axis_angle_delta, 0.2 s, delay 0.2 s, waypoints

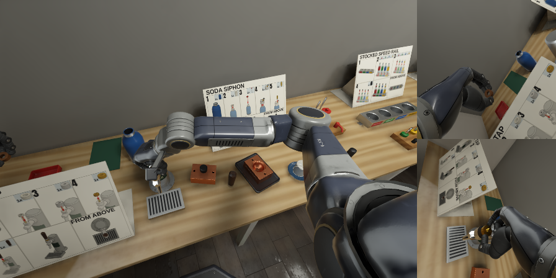R 452 53 221, 0 0 -100, 58 81 0, 11, tips 18 29 106, 18 65 107, 6 45 63, -10 42 56, -22 41 51. L 493 363 378, 32 12 -94, -89 39 -25, 14, tips 15 -31 125, 23 -60 125, 6 -60 125, -10 -43 56, -22 -42 51. Base. Head -17 49. Camera 108 -22 726, 63 -20 -75, -30 -95 0

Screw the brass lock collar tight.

right position: 0.1 -0.2 -0.1; rotation: 0.00 0.00 -1.00 45.0; gripper: 0.0; thumb: 0.0 0.9 -0.3; index: 0.1 -0.7 -0.3; middle: 0.0 0.0 0.0; ring: 0.0 0.0 0.0; little: 0.0 0.0 0.0
left position: 0.0 0.0 0.0; rotation: -0.46 0.09 -0.88 0.4; gripper: 0.0; thumb: 0.1 -1.1 -0.3; index: -0.1 0.6 -0.2; middle: 0.0 0.4 -0.2; ring: 0.1 0.1 0.1; little: 0.1 0.1 0.1
base: 0.0 0.0 0.0
head: 0.1 -0.1
